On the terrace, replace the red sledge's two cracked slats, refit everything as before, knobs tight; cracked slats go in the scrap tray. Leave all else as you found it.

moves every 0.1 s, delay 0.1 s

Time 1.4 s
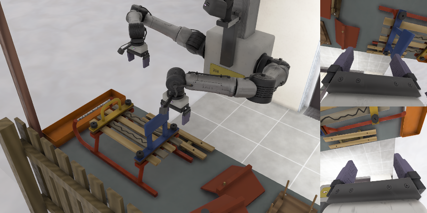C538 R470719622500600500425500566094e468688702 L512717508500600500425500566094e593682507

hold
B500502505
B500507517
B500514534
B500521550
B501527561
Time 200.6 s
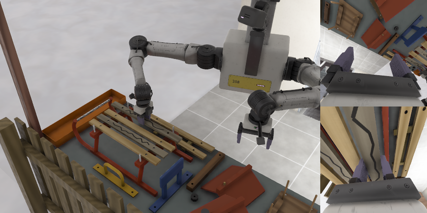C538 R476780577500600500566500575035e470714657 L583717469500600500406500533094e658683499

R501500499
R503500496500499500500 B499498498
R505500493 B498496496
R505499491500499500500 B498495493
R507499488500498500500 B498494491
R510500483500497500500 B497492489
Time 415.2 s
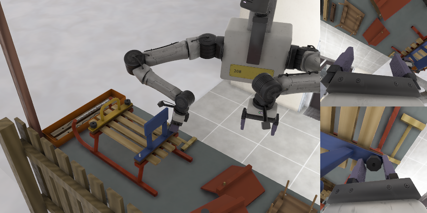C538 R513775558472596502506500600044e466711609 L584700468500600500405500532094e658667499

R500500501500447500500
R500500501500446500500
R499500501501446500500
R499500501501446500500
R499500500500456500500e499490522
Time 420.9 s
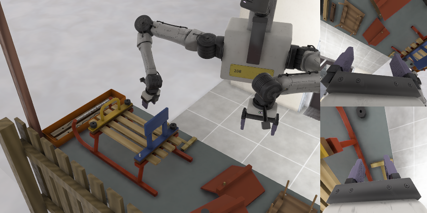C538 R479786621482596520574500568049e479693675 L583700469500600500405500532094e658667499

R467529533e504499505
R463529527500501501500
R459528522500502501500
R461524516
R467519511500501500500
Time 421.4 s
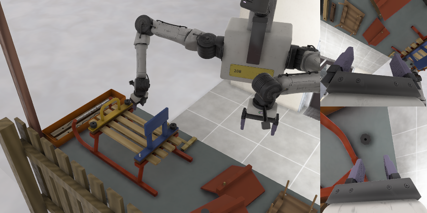C538 R461802637481596521575500566049e480692677 L583700469500600500405500532094e658667499

R477512506
R489506502
R496502500
hold
hold
hold
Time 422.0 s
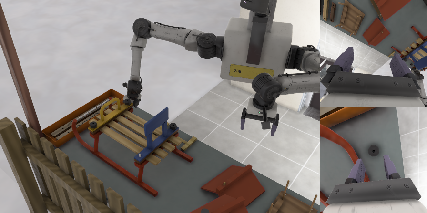C538 R452806639481596521575500566049e477694672 L583700469500600500405500532094e658667499

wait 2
R499506502500501500500
R497514504
R495525505
R494531506
R495528505e487512473
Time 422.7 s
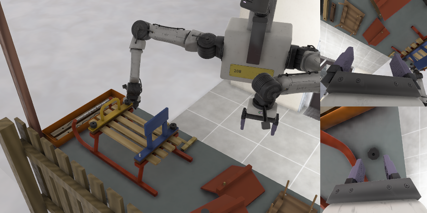C538 R451812641482596521576500565049e475696668 L583700469500600500405500532094e658667499

R496519504e490507480
R498509502e496504489
R499503501
hold
R500500500500500500474
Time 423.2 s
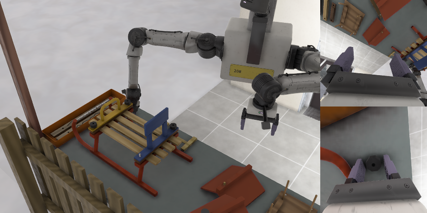C538 R450821643482596521576500565049e471700660 L583700469500600500405500532094e658667499

hold
hold
hold
hold
hold
hold
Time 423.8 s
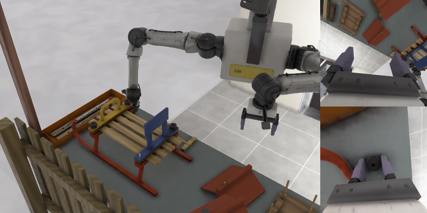C538 R450821643482596521576500565033e471700660 L583700468500600500405500532094e658667499

hold
R500499500
R500494500
R500488500
R500485500
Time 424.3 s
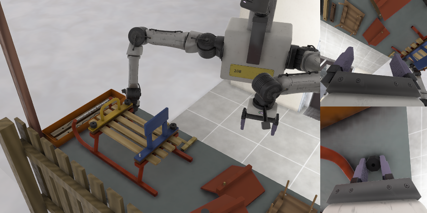C538 R450819643482596521576500565032e471700660 L583700468500600500405500532094e658667499

R500486500
R500491500
hold
hold
hold
R500498500 L500498500
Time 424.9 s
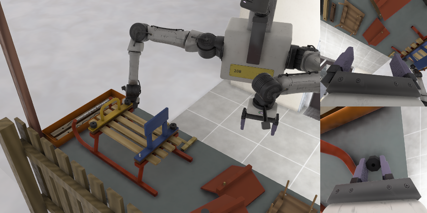C538 R450814643482596521576500565032e473696665 L583700468500600500405500532094e658667499

R500493500e500493499 L500493500e500494500
R500486500e499485499 L500486500e500486500
R500479500e500479500 L500479500e500479500
R500474499e502476503 L500474500e499477501
R500476500e502477503 L500475500e499478501
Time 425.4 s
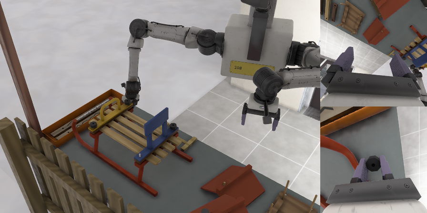C538 R450807643482596521576500565032e473691665 L584693468500600500405500532094e658662499

R500479500e501480502 L500479500e499480500
R500480500e500480500 L500480500e500480500
R500480500e500480500 L500480500e500480500
R500482500e499481499 L500482500e500481500
R500483500e500482499 L500482500e500482500
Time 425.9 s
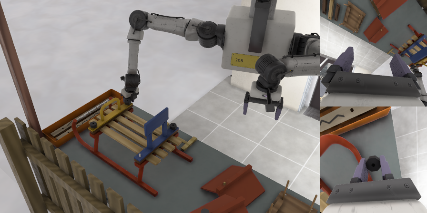C538 R450796643482596521576500565032e474679666 L583681468500600500405500532094e658650499

R500483500e500482499 L500483500e500482499
R500479500e500479500 L500479500e500480500
R499480500e500479500 L500480500e500480500
R500484500e499483498 L500484500e501482499
R500491500e498488495 L500492500e501487499
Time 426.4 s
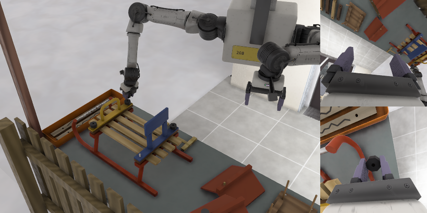C538 R450786643482596521576500565032e474669666 L583671468500600500405500532094e658640499

L500497500
hold
hold
hold
hold
R501494497500501500500
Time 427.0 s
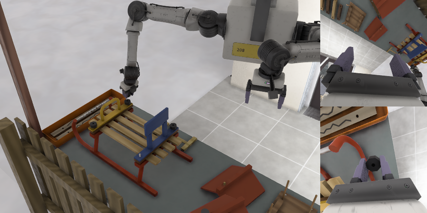C538 R450785643482596521576500565032e473666664 L583670469500600500405500532094e658637499

R501487492
R501476484499502499500
R502467477499504499500
R502461471499505499500
R503460466499505499500
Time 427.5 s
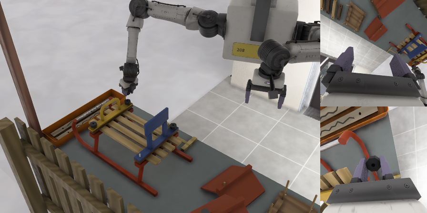C538 R450775637483596521578500563032e475662668 L583670469500600500405500532094e658637499

R502461462499505499500e503498506
R501464458499504499500e499504499
R501467455499504499500e495507491
R501471453499504499500e492509485
R501475451499504499500
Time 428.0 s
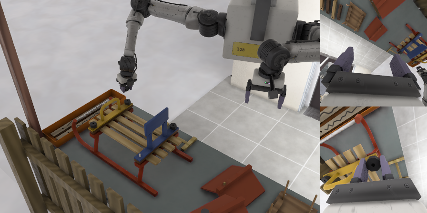C538 R451756616486597520583500556032e476662669 L583670469500600500405500532094e658637499

R500479448499504499500
R499484447499504500500
R499488447499504500500
R500490446499504500500
R500492446500504500500
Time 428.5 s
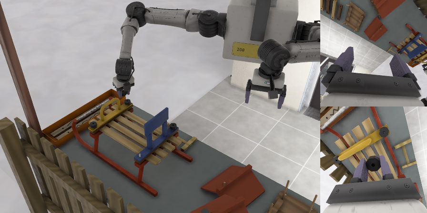C538 R450745589489597519587500550032e469668654 L583670469500600500405500532094e658637499

R501493445500504500500
R503494446500504501500
R505494446501505501500
R508494446502505501500e500509447
R511495447502505501500e503507447
